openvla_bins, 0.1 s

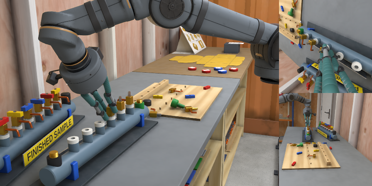R -89 50 900, 27 61 74, 61 49 -62, 21. Base. Camera 397, -2 -96 -27

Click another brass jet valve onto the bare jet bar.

128 125 127 128 128 128 0 128 128 128
